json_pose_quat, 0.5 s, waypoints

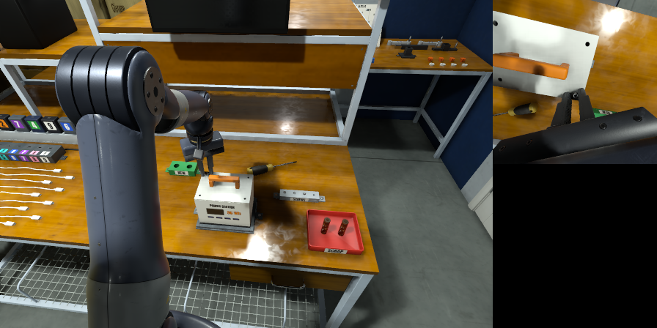R 541 18 152, 0 1 -100, -49 87 1, 15. Base. Camera -9 -187 710, 72 11 -68, 13 -99 -3
{"arm": {"position": [0.541, 0.018, 0.152], "rotation": [0.002, -0.251, 0.968, 0.004], "gripper": 0.015}, "base": [0.000, 0.000, 0.000]}

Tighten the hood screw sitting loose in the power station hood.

{"arm": {"position": [0.541, 0.018, 0.151], "rotation": [0.000, -0.753, 0.658, 0.007]}}
